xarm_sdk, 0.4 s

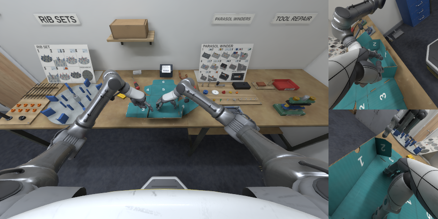R 621 -18 11, 1 3 -100, -1 100 3, 104, tips 9 -10 132, 25 113 135, 7 113 136, -11 113 132. L 552 148 96, 0 4 -100, -1 100 4, 0, tips 27 -85 102, 31 -125 128, 6 -44 71, -11 -41 63. Base. Head 0 52. Camera 127 0 623, 62 0 -78, 0 -100 0
right.set_servo_cartesian([620.6, -17.9, 11.2, 178.0, 0.8, -179.3])
right.set_gripper_position(850)
right.move_thumb(8.8, -10.4, 132.2)
right.move_index(25.2, 112.9, 134.7)
right.move_middle(6.7, 113.4, 135.6)
right.move_ring(-11.3, 113.4, 131.6)
left.set_servo_cartesian([552.2, 148.4, 96.4, 177.9, 0.2, -179.2])
left.set_gripper_position(0)
left.move_thumb(27.2, -85.2, 101.9)
left.move_index(31.2, -124.7, 127.9)
left.move_middle(5.6, -43.6, 70.7)
left.move_ring(-11.1, -40.5, 63.0)
base.move(0.0, 0.0, 0.0)
head.move(0.0, 51.6)

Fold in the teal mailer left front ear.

right.set_servo_cartesian([619.9, -18.4, -3.7, 178.5, 0.0, -179.4])
right.move_thumb(9.7, -6.0, 133.2)
right.move_index(25.0, 113.2, 134.6)
right.move_middle(3.6, 115.4, 136.6)
left.set_servo_cartesian([498.5, 132.1, 104.8, 177.8, -0.1, -163.6])
left.move_thumb(27.4, -85.6, 102.3)
left.move_index(31.2, -118.7, 130.9)
left.move_middle(5.8, -43.5, 69.2)
left.move_ring(-11.1, -40.6, 62.9)
base.move(0.0, 0.1, 0.0)
